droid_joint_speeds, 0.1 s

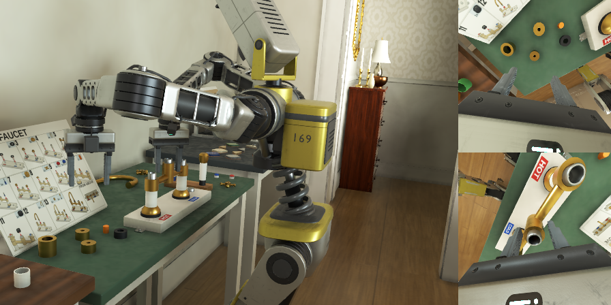R joints 111 17 -111 111 -76 69 -47, 351 -17 148, 0 1 -100, 71 71 0, 52. L joints 123 68 -122 113 -80 84 -6, 391 319 181, 0 0 -100, -74 -68 0, 70. Torso joints 403. Base. Camera -290 1269 502, 32 -92 -20, -94 -34 6

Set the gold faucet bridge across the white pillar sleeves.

[0.01, 0.00, 0.01, 0.00, 0.01, 0.01, 0.00, 0.50, 0.00, 0.00, 0.00, 0.00, 0.00, 0.00, 0.00, 0.37, 0.000, 0.000, 0.000, 0.00]
